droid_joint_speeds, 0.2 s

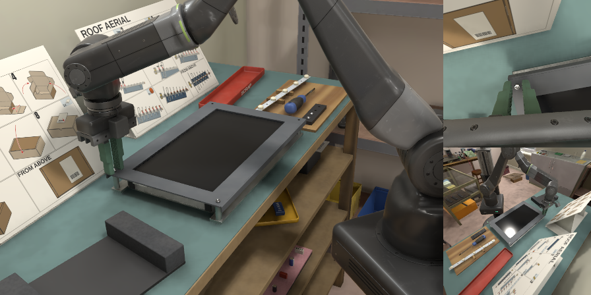R joints -63 47 64 0 68 -149, 386 507 60, 0 0 -100, 53 -85 0, 15. Torso joints 354. Base. Camera -507 599 549, 83 -30 -47, -36 -93 -4

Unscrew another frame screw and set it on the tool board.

[-0.01, -0.01, 0.02, 0.00, -0.01, 2.19, 0.86, 0.000, 0.000, 0.000, 0.00]
